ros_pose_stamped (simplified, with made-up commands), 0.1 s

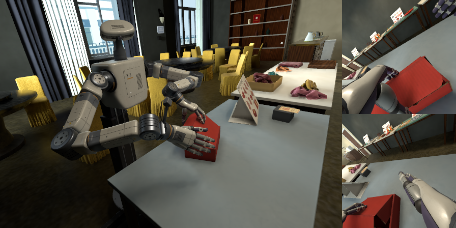R 568 -198 222, -17 87 -47, 96 4 -28, 30, tips 56 104 74, 27 143 97, 4 153 102, -17 145 98, -40 123 85. L 485 25 156, 14 2 -99, -98 -14 -14, 96, tips 15 10 123, 21 -105 125, 4 -105 125, -12 -104 121, -28 -103 103. Base. Camera 830 -784 597, -47 79 -40, 87 48 -8
right_pose: {position: {x: 0.5675, y: -0.1985, z: 0.2223}, orientation: {x: -0.643, y: -0.567, z: -0.258, w: 0.446}}
right_gripper: {position: 0.0296}
right_thumb: {thumb_x: 0.0559, thumb_y: 0.1039, thumb_z: 0.0741}
right_index: {index_x: 0.0269, index_y: 0.1435, index_z: 0.0968}
right_middle: {middle_x: 0.0043, middle_y: 0.1533, middle_z: 0.1018}
right_ring: {ring_x: -0.0173, ring_y: 0.1447, ring_z: 0.0976}
right_little: {little_x: -0.0403, little_y: 0.1226, little_z: 0.0854}
left_pose: {position: {x: 0.4847, y: 0.0249, z: 0.1558}, orientation: {x: -0.753, y: 0.654, z: -0.045, w: 0.053}}
left_gripper: {position: 0.0960}
left_thumb: {thumb_x: 0.0155, thumb_y: 0.0105, thumb_z: 0.1234}
left_index: {index_x: 0.0210, index_y: -0.1048, index_z: 0.1245}
left_middle: {middle_x: 0.0043, middle_y: -0.1052, middle_z: 0.1250}
left_ring: {ring_x: -0.0125, ring_y: -0.1045, ring_z: 0.1213}
left_little: {little_x: -0.0283, little_y: -0.1032, little_z: 0.1030}
base: {forward: 0.0000, left: 0.0000, turn_left: 0.000}

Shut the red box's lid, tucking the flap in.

right_pose: {position: {x: 0.5676, y: -0.1984, z: 0.2226}, orientation: {x: -0.643, y: -0.567, z: -0.258, w: 0.446}}
right_gripper: {position: 0.0299}
right_thumb: {thumb_x: 0.0558, thumb_y: 0.1039, thumb_z: 0.0740}
right_index: {index_x: 0.0267, index_y: 0.1436, index_z: 0.0970}
right_middle: {middle_x: 0.0040, middle_y: 0.1530, middle_z: 0.1023}
right_ring: {ring_x: -0.0174, ring_y: 0.1439, ring_z: 0.0982}
right_little: {little_x: -0.0402, little_y: 0.1228, little_z: 0.0857}
left_pose: {position: {x: 0.4848, y: 0.0248, z: 0.1639}, orientation: {x: -0.755, y: 0.656, z: 0.006, w: -0.006}}
left_thumb: {thumb_x: 0.0155, thumb_y: 0.0110, thumb_z: 0.1234}
left_index: {index_x: 0.0210, index_y: -0.1033, index_z: 0.1248}
left_middle: {middle_x: 0.0043, middle_y: -0.1037, middle_z: 0.1251}
left_ring: {ring_x: -0.0124, ring_y: -0.1046, ring_z: 0.1213}
left_little: {little_x: -0.0278, little_y: -0.1038, little_z: 0.1023}
